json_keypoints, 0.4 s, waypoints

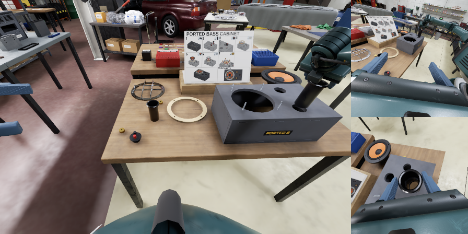R 561 -537 283, 38 -63 -68, -86 -50 -1, 63. L 327 277 373, 44 -87 -22, -90 -44 -5, 110. Base. Head -2 43. Camera 112 -3 534, 74 -3 -68, -4 -100 0
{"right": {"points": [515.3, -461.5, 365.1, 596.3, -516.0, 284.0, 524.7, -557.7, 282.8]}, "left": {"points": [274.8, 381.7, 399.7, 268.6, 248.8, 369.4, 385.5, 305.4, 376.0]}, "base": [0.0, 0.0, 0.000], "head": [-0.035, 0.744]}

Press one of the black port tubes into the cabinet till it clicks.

{"right": {"points": [516.0, -462.6, 355.9, 591.7, -520.3, 274.5, 529.5, -556.6, 274.2]}, "base": [0.0, -0.1, 0.000]}
